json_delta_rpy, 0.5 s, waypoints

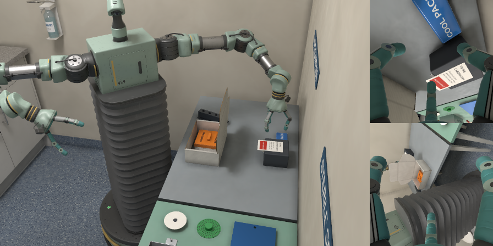R 337 -309 340, 35 74 -57, -54 -34 -77, 142, tips 0 -82 147, 71 41 147, -71 41 147. L 406 594 114, 11 -11 -99, 68 74 -1, 91, tips 0 54 147, 46 -27 147, -46 -27 147. Base. Camera 1578 -376 1191, -75 32 -58, 42 91 -4

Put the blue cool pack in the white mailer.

{"right": {"position": {"x": 1.1, "y": -0.1, "z": -0.4}, "thumb": {"thumb_x": 0.0, "thumb_y": 0.1, "thumb_z": 0.0}, "index": {"index_x": -0.1, "index_y": 0.0, "index_z": 0.0}}, "left": {"position": {"x": 6.7, "y": 39.9, "z": -36.0}, "rotation": {"roll": 6.5, "pitch": 5.8, "yaw": 6.2}, "grip": 0.65, "thumb": {"thumb_x": 0.0, "thumb_y": 0.2, "thumb_z": 0.0}, "index": {"index_x": 0.3, "index_y": -0.2, "index_z": 0.0}, "middle": {"middle_x": -0.3, "middle_y": -0.1, "middle_z": 0.0}}, "base": {"forward": 0.2, "left": -0.2, "turn_left": 0.0}}
